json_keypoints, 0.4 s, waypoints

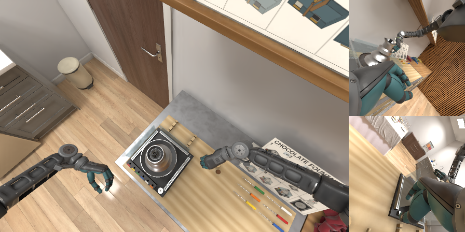R 292 -167 173, 24 23 -94, -59 80 4, 24, tips 15 20 124, 15 73 125, 6 43 74, -10 40 66. L 160 312 262, -88 -32 -34, -34 94 1, 14, tips 15 -32 124, 21 -61 125, 4 -61 125, -13 -61 122. Base. Head 0 68. Camera 217 0 985, 37 0 -93, 0 -100 0
{"right": {"points": [262.8, -194.6, 286.3, 304.6, -184.9, 172.1, 278.6, -149.9, 173.9], "thumb": [15.1, 19.8, 124.1], "index": [15.1, 73.5, 125.2], "middle": [6.5, 43.3, 74.1], "ring": [-9.9, 40.2, 66.1]}, "left": {"points": [266.2, 350.6, 302.1, 154.2, 328.0, 261.6, 165.8, 296.3, 261.4], "thumb": [14.9, -32.3, 124.2], "index": [21.2, -61.4, 125.2], "middle": [3.8, -60.9, 125.2], "ring": [-12.9, -61.2, 121.7]}, "base": [0.0, 0.0, 0.000], "head": [-0.002, 1.190]}

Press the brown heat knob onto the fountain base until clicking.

{"right": {"points": [173.0, -288.3, 170.1, 240.8, -287.2, 68.4, 224.5, -243.6, 68.7], "thumb": [15.1, 17.6, 124.2], "index": [15.0, 75.0, 125.3], "middle": [6.9, 43.3, 74.3], "ring": [-9.9, 40.3, 66.4]}, "left": {"points": [266.1, 350.5, 302.1, 154.1, 328.2, 261.6, 165.7, 296.1, 261.4], "thumb": [14.9, -32.1, 124.2], "index": [21.3, -61.2, 125.2], "middle": [3.8, -60.8, 125.2], "ring": [-12.8, -61.2, 121.6]}, "base": [-0.1, -0.1, 0.000], "head": [-0.005, 1.190]}
